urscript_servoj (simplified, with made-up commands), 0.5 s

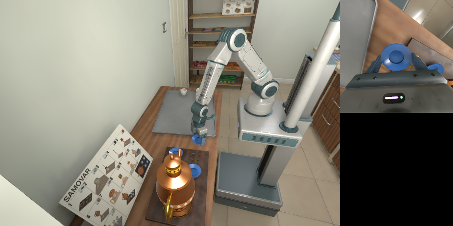R joints -27 35 14 120 -18 27 20, 393 269 85, 0 -1 -100, -58 81 0, 81. Torso joints 564. Camera 304 965 827, 27 -75 -61, -96 -28 -8
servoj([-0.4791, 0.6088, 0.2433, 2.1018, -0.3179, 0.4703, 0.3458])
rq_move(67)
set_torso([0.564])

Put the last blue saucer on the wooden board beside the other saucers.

servoj([-0.6035, 0.7322, 0.2554, 1.8930, -0.3261, 0.5571, 0.3767])
rq_move(90)
